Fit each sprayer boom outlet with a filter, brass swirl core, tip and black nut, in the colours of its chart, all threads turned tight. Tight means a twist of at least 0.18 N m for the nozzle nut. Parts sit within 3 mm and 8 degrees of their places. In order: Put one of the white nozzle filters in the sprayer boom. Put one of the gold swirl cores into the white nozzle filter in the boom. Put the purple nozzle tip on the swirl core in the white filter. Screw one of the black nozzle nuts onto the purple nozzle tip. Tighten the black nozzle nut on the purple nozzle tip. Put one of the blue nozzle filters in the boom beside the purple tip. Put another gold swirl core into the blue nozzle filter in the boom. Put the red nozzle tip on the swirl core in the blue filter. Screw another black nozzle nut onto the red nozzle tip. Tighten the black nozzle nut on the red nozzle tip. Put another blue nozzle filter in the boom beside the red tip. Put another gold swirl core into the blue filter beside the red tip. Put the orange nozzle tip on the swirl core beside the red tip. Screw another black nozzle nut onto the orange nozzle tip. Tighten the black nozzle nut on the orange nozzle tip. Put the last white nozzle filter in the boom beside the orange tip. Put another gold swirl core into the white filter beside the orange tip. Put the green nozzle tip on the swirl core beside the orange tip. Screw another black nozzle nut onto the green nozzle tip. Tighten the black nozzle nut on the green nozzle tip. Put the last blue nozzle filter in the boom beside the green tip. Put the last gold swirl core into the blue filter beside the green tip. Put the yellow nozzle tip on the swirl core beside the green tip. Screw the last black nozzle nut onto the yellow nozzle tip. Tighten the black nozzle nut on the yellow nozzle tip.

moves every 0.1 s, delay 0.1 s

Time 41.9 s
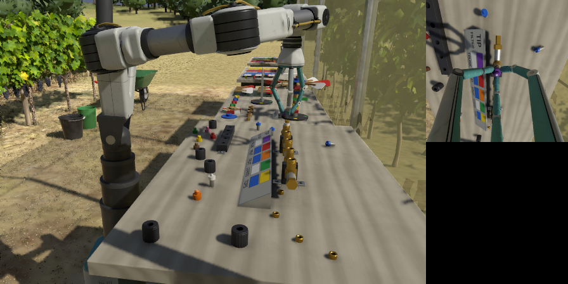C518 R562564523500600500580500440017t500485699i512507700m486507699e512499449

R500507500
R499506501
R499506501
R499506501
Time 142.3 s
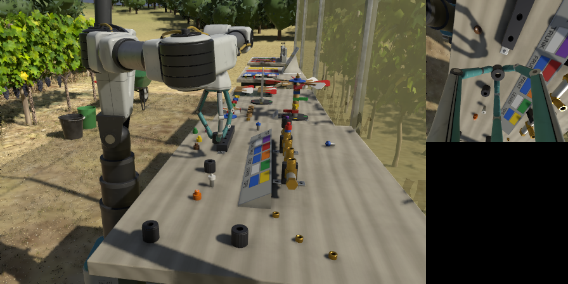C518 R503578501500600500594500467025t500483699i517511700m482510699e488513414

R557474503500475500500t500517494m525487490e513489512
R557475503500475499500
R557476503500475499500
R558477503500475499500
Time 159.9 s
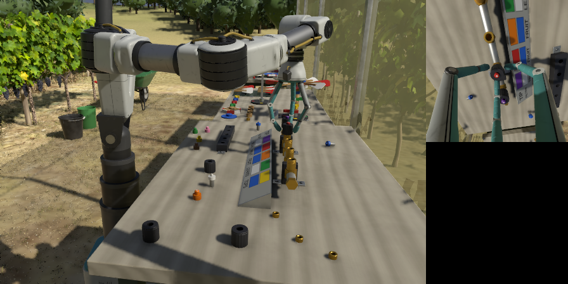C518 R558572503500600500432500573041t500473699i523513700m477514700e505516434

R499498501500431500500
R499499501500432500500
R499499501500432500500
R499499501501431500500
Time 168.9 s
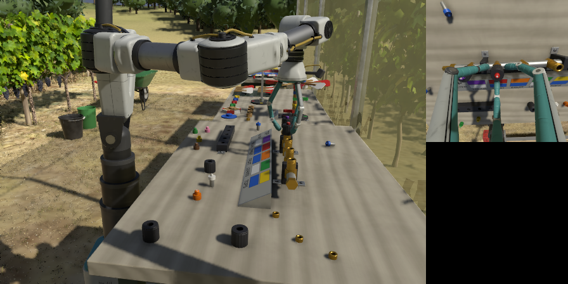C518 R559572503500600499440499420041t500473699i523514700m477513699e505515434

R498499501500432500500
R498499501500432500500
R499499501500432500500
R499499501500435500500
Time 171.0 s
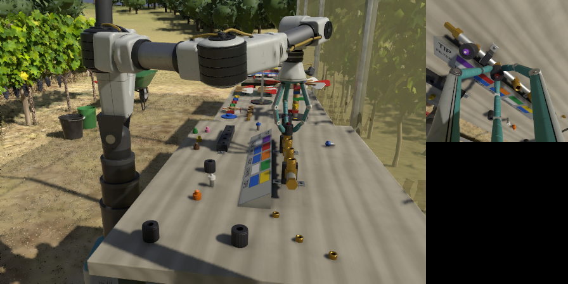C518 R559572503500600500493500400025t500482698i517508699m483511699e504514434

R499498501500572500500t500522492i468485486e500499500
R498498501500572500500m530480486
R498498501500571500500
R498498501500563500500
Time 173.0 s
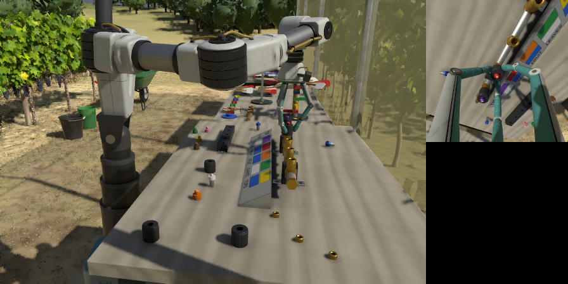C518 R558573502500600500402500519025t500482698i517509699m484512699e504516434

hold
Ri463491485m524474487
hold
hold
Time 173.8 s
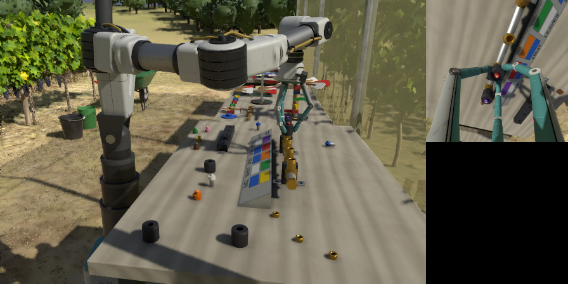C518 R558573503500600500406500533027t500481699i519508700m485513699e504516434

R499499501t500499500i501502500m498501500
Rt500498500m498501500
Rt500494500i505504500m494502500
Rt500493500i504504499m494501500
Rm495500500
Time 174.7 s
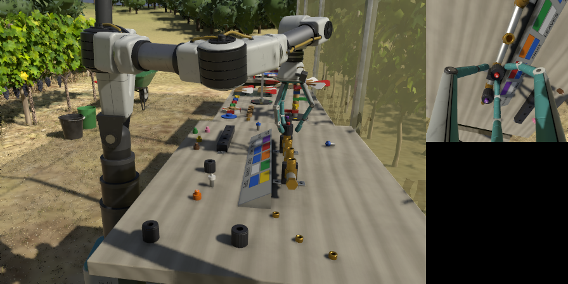C518 R558572503500600500406500534040t500473699i523513699m478513699e504516434

R499456501500496500500t500499501i502501501e502474503
R498453510500495500500i505503501m494503501e503467506
R495463525500494500500m497501500e508470515
R491481543500493500500i501500500m499500500e513474525
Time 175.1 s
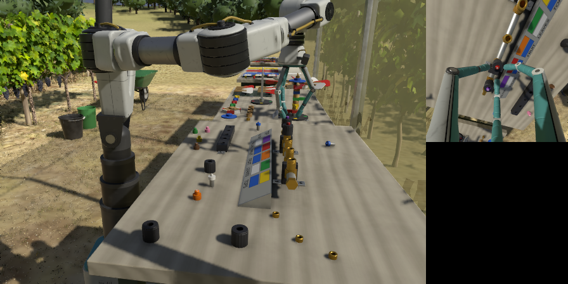C518 R558559504500600500405500530039t500474700i522513700m478513699e505509435

R490498557500493500500e517485533
R489510564500493500500e519494538
R488516567500493500500
R488519568500492500500
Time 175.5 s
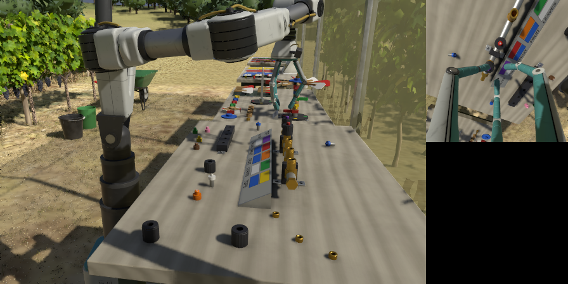C518 R555559521500600500402500522039t500474700i523513700m477513699e510502445

R488520568500492500500
R487522567500492500500
R488523567500493500500
R488523566500493499500
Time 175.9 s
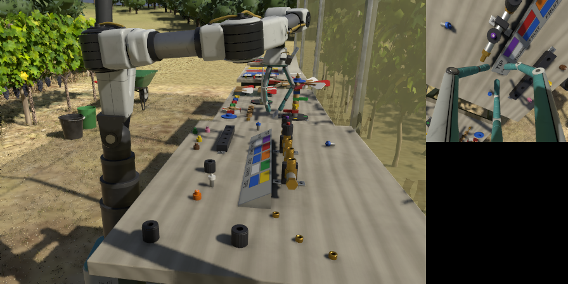C518 R552566543500600500401500513039t500474700i523513700m477513699e516504461

R488524567501493499500
R488526565501492499500
R488528563501492500500
R490527555500492500500
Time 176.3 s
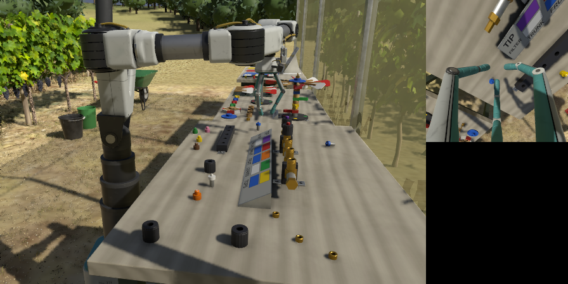C518 R549574565500600500400500505039t500474700i523513700m477513699e520508479

R491526544500493500500
R494520529500494499500
R496512516
hold
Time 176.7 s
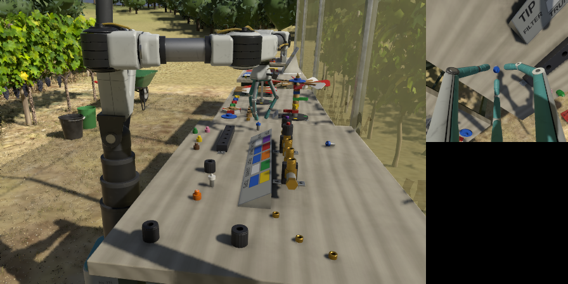C518 R546582578500600499400500498039t500474700i523513700m477513699e520512493

hold
hold
hold
R499511501t500503500i497499500m502499500
R499521501t500505500i495498500m504498500
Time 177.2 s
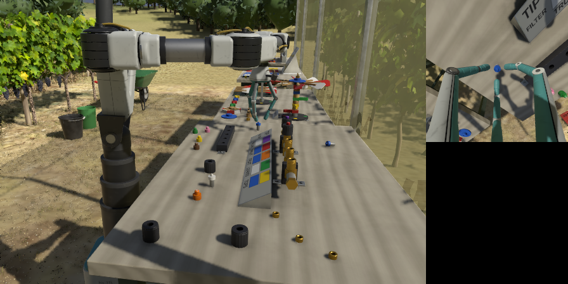C518 R546583579500600500400500496039t500474700i523513700m477513699e520513494

R499521500t500505500m504498500
R499512501t500505500i496497500m504498500
Rt500505500i496497500m504498500
R498501501t500505500i496497500m504498500
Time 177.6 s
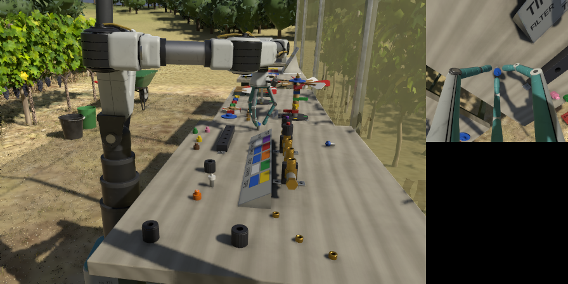C518 R546589579500600500400500496029t500480700i518511699m481511699e520516494

Rt500505500i496498500m504498500
Rt500505500i496498500m504498500
Rt500505500i496498500m504498500
Rt500501500i500499500m504498500
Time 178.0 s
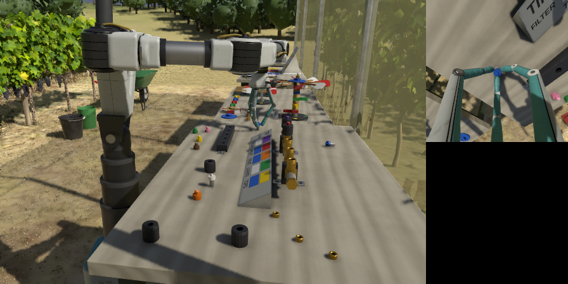C518 R546589579500600500400500496018t500486700i513508700m486508699e520516494

Rt500503499i497498499m502498499
Rt500507497i491495496m507495497
R499494501t500508497i489494496m508495497
R499484501t500507498i491494497
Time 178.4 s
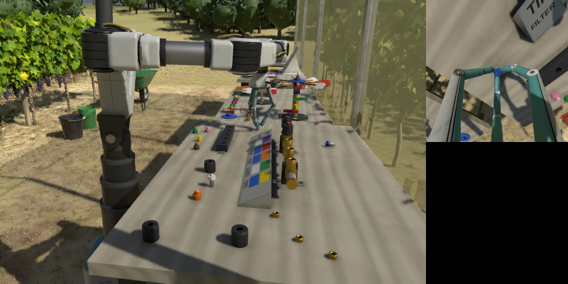C518 R546589579500600500400500496015t500487700i513508700m487507699e520516494

R500471495t500505498i492494497m507496497
R501460485500502500500i493495498
R502455470500504500500m506497498
R503456456500505500500t500505499
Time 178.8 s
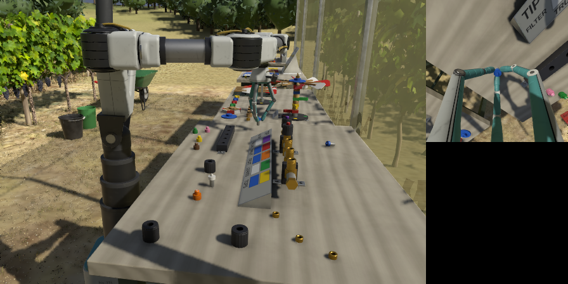C518 R546582578500600500400500497015t500487699i512507699m488507699e520512492

R504460445500505501500
R505465439500506501500
R505469435500506501500
R505472434500506500500i493496497
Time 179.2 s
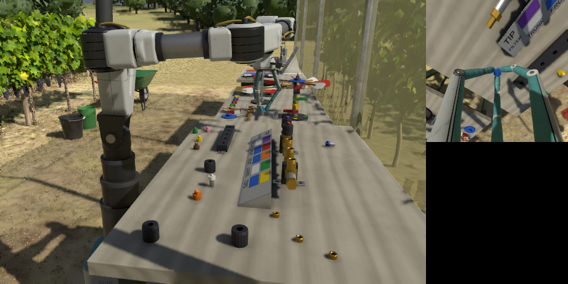C518 R548569561500600500400500503015t500487699i513507700m488508699e520506477

R505475433499506500500m505496498
R506477433499506500500
R506480432499506500500
R506482431500506500500
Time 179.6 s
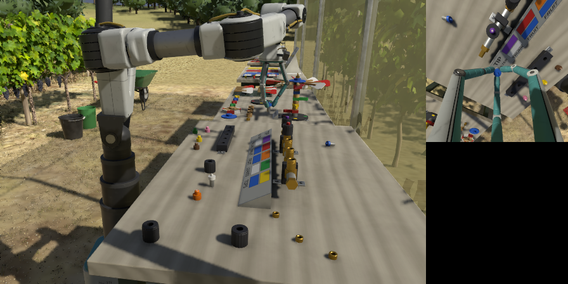C518 R550561539500600501400500509015t500487699i512508699m487507699e515503458

R505485430500506501500
R505488430499506501500
R505492430499506500500
R506496430499506500500
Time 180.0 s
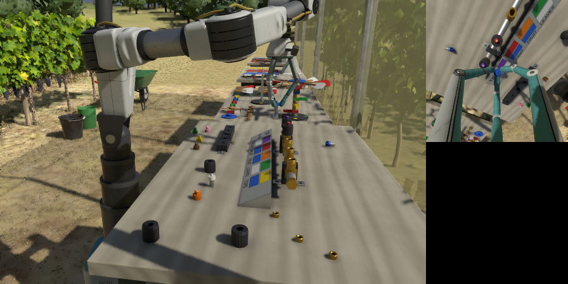C518 R552556519500600501401500516015t500487699i512508699m487507699e508502441

R506502431499506500500
R506511434499506500500i494496498m506498498
R504520445499506500500
R502527462499506500500
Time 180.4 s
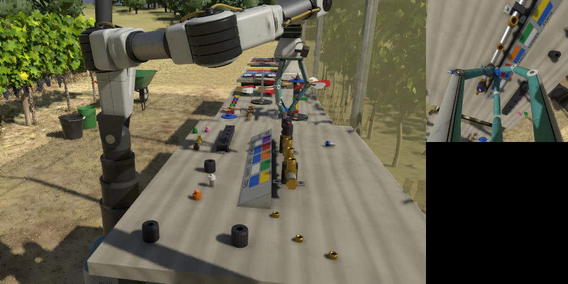C518 R554556493500600500403500523015t500487699i512508699m487507699e499504427

R501525478499505500500
hold
hold
R499501501
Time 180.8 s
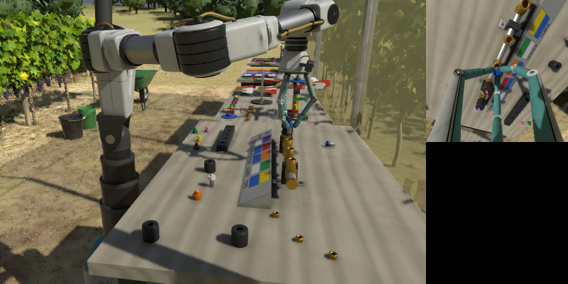C518 R555564483500600500404500529015t500488699i512508699m488508699e494507421

hold
hold
hold
R498501501
R498503501
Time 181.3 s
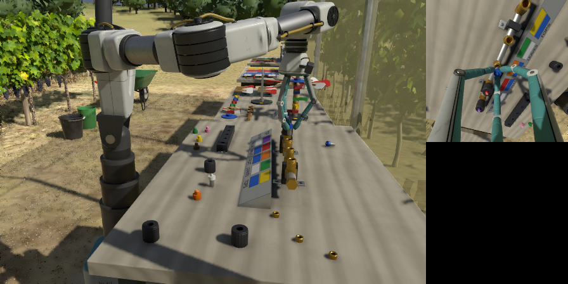C518 R555565483500600500404500529015t500488699i512508699m488508699e494508421

R498505501
R499506501501500500500
R499506501
R499507501
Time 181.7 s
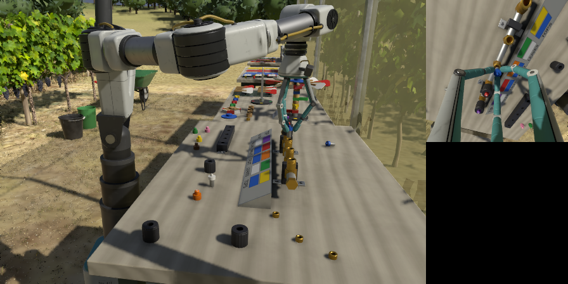C518 R555567483500600500404500529015t500488699i512508699m488508699e494508421

R499507501e498501498
R499507501
R499506501t500504499m505496498
R499506501
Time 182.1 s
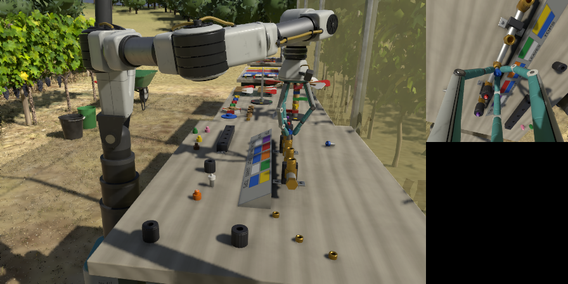C518 R555569483500600501404500529015t500488699i512508699m488508699e493509420

R499506501
R499506501
R499506501
R499506501
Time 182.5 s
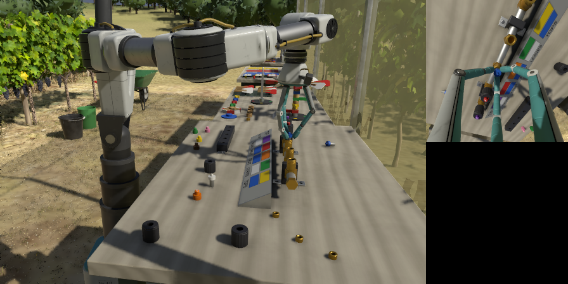C518 R555572483500600501404500529015t500487700i512508699m487507699e493510420

R499506501
R499504501
R499502501
hold
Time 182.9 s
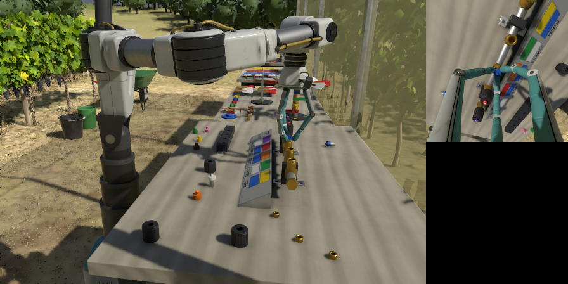C518 R555574483500600501404500529015t500487700i512507699m487507699e493511420

Rt500506498i493495498m507497498
Rt500507498i492495497m508496497
Rm509496497
Rt500504498i495497498m505497498
R499500501500499500500t500501500i499499500m501499500
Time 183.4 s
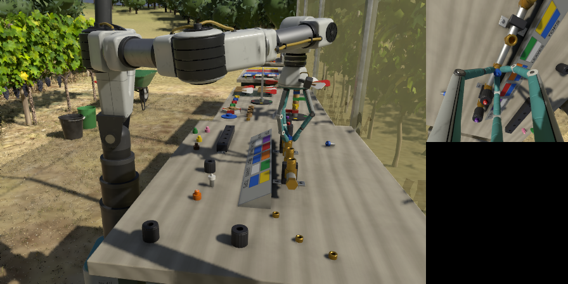C518 R555574483500600501404500529015t500488699i512507699m488508699e493511420

Rt500499500i501500500m499500500
Rt500498500i501501500m498501500
Rt500497500i502501500m498501500
Rt500497500i502501500m497501500
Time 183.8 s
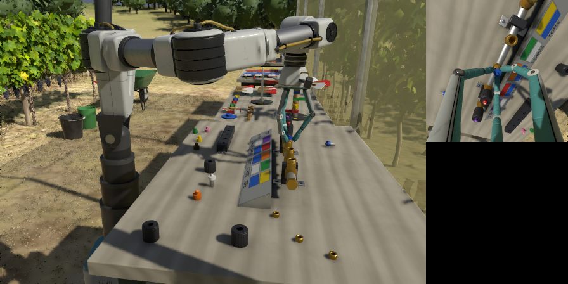C518 R555574483500600501404500528018t500486699i514508699m486508699e493511420

Rt500493500i506503500m494503500
Ri505503500
Ri503502500m498502500
Ri499500500m501500500
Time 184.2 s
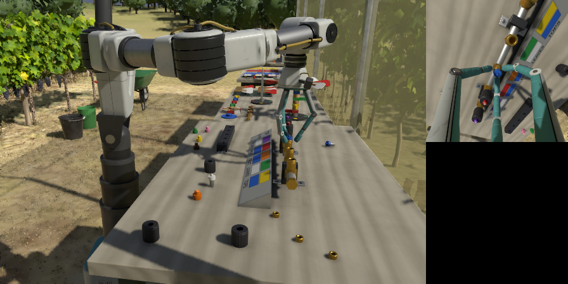C518 R555574483500600501404500528030t500480699i519511699m481511699e493511420

R499491502
R499481501t500501500
R498468498499496500500
R496459492499492500500
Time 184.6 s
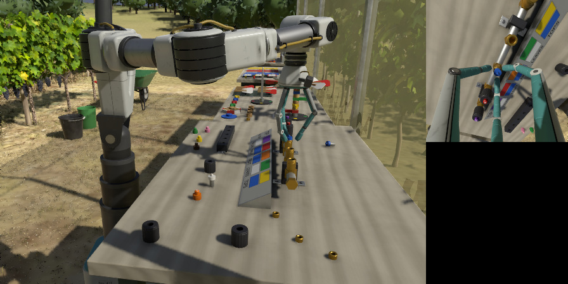C518 R555572483500600501404500528030t500479699i518511699m482511699e493510420

R491463477499487499500
R485474460500484499500
R479488446500482500500
R477497439500481500500
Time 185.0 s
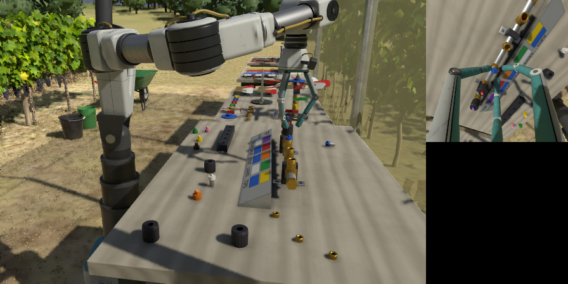C518 R554561476501600500401501516029t500479699i518511699m482511699e490506417

R477503438500480501500
R477507438500480500500
R477511439499480500500
R477514440499481500500
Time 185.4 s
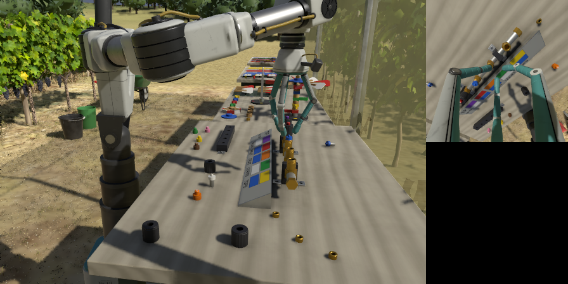C518 R547561456500600501400500494029t500479699i518511699m482511699e475508405

R478517441499481500500
R478521442500481500500
R479525443500481500500
R479529445500481500500
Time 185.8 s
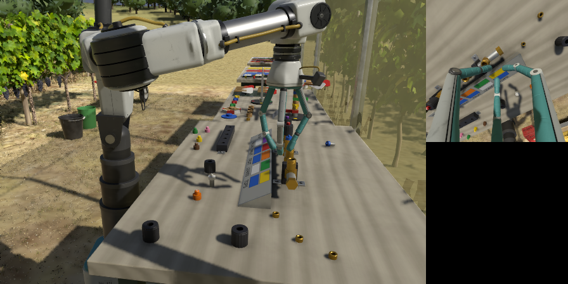C518 R540567436500600500404501473029t500479699i518511699m482511699e460510398

R482535450499480500500
R484540456499480500500
R488540468499480500500
R491537480499481500500
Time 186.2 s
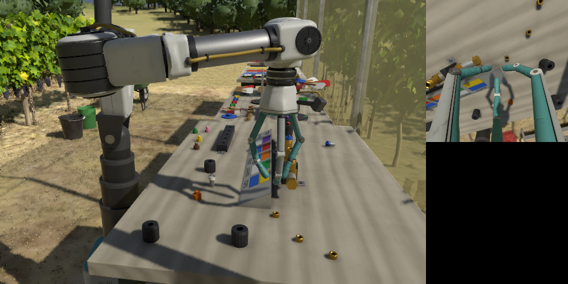C518 R534578419500600500412500453029t500479699i518511699m482511699e448512394

R495525491500486500500
R497514497500492500500
hold
hold
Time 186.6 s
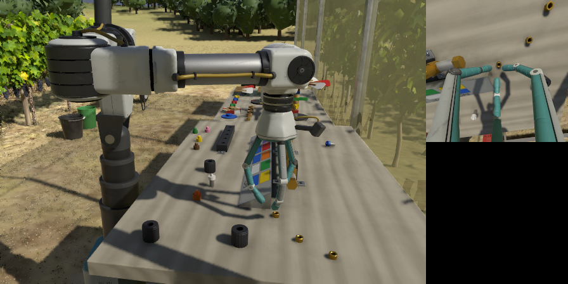C518 R532588414500600500422500438029t500479699i518511699m482511699e445514393

hold
R504500497t500501500i499499500m500499500
R508502493m501499500
R508509493t500505499i494496498m506496498
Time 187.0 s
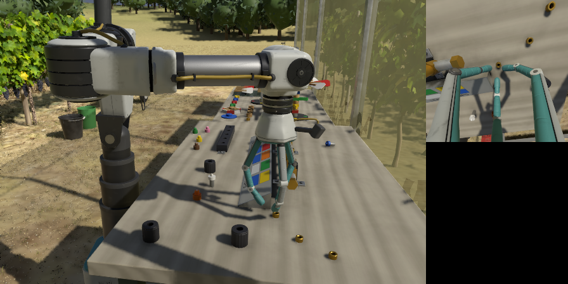C518 R532589413500600500422500437029t500480699i518511699m482511699e445514393

R504515496t500501500i499499500m501500500
R501514499i499499500m501500500
Rt500504499i495497499m504498499
Rt500499500i500500501m499500500
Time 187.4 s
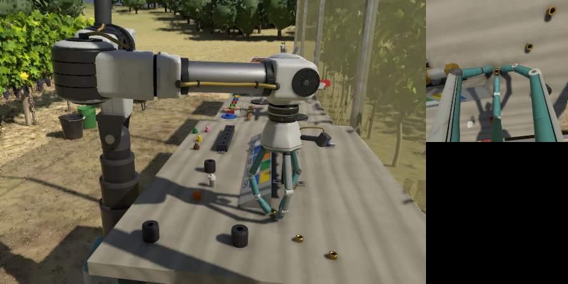C518 R534592411500600500422500437022t500482699i515508699m485509698e447515393

Rt500504499i495498499m504497499
Rt500498501i503502501m498501502
Rt500502500i497498499m502499500
Rt500502501i498498501m501500501
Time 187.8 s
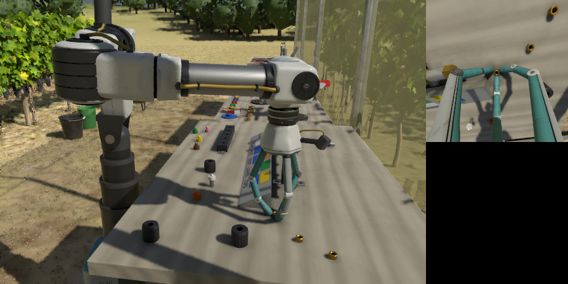C518 R534594411500600500422500437018t500484699i512507699m486508699e447515393

R498499501500499499500t500503501i497498501m503498501
R498499502499498499500t500503501i497499501m503499501
Rt500505500i496498500m504498500
R499500501500499500500t500506500i495497500m501500500
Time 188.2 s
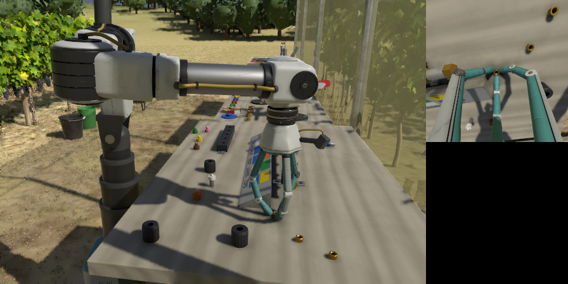C518 R534594411501600500423500437013t500487700i510506700m488507700e446515393

Rt500504498i496497498m504497498
Rt500506497i491494496m510494496
Rt500510495i486492493m516490493
R499498502i487493494m514492494
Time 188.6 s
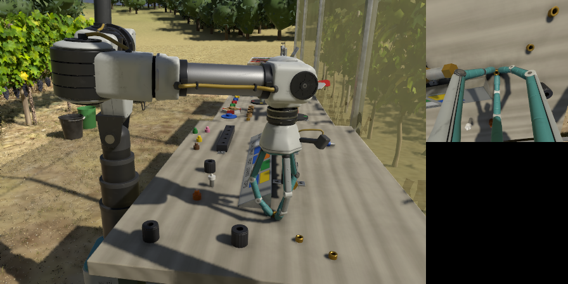C518 R534594411501600500423500436010t500488699i508505699m489507699e446515393

R499489502t500509497i489494495m512493495
R499477502500499500500t500508498i490494496m511493496
R500462504500497500500t500507498i491495497m510493497
R501452510500493500500e504490500
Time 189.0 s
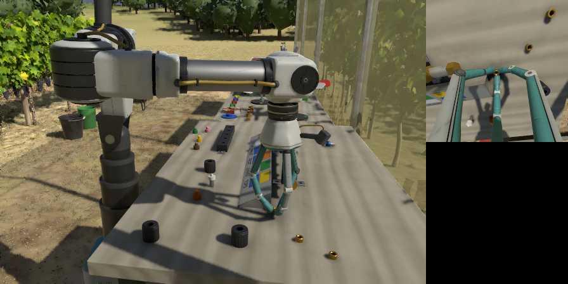C518 R534592411500600500423500436009t500489699i508505699m489507699e446514393

R506450525499490500500t500507498i492496497m509493497
R511454542499488500500
R515463555499487500500m509494496
R517471563500487500500
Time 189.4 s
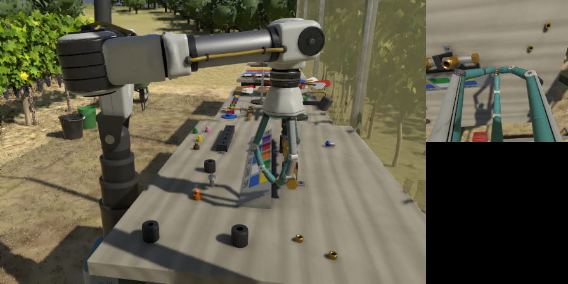C518 R536577417501600500429500429010t500489699i508505699m489506700e450511394

R518478566500487501500
R518481568500487500500t500506498
R519485569500487500500
R519487570500487500500e545494524
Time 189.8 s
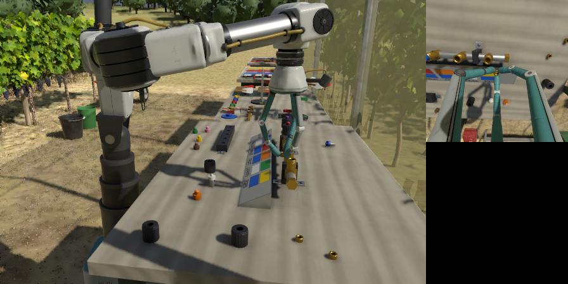C518 R542569438500600500441500419010t500489699i508505699m489506699e463510399

R519489570501487500500
R519491570501487500500
R518492569500487500500
R517494566500487500500
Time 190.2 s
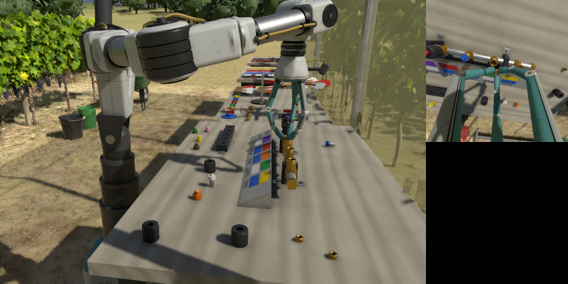C518 R549565463500600500455500411010t500488699i508505699m489506699e479508408

R514496557500487500500
R511498545501487499500
R506499528
R503499514
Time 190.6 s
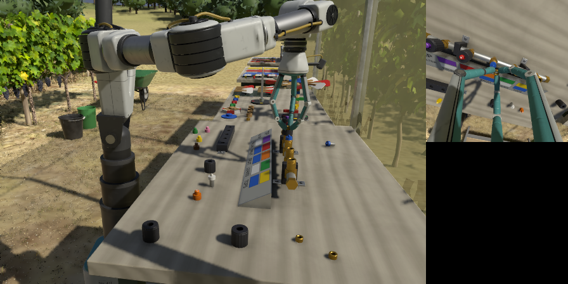C518 R554564480500600500467500406010t500488699i508505699m489506699e492507419

R500499505500498500500
hold
R499499501
hold
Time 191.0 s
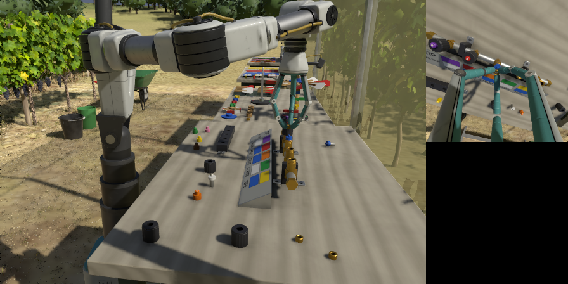C518 R555564483500600500471500404010t500488699i508505699m489506699e494507420

R499499500
R499501499
R500503498
R500505498
R499505499
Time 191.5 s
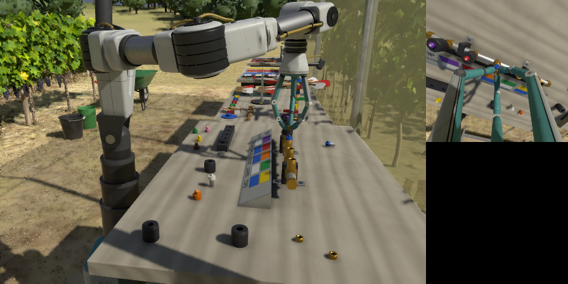C518 R555565482500600500471500404010t500488699i508505699m489506699e494508420

R499506501
R499506501
R499506501
R499506501
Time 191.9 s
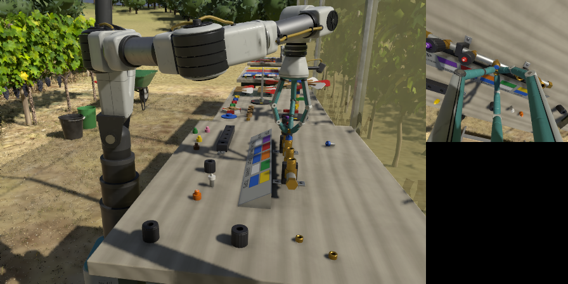C518 R555567482500600500471500404010t500488699i508505699m489506699e493509420

R499506501
R499506501
R499506501
R499505501
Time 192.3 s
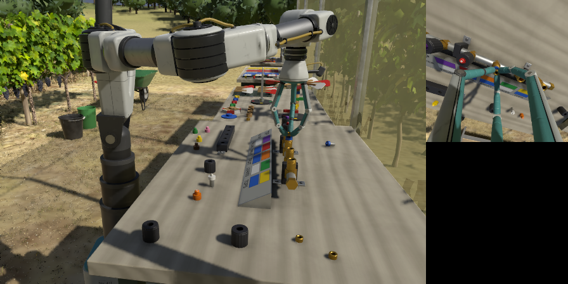C518 R555570482500600500471500404010t500488699i508505699m489506699e493510420

hold
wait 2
R499499501t500504499i496498499m505496498
R499499501500499500500t500501500i499500500m501499500
Rt500499500i501500500m499500500
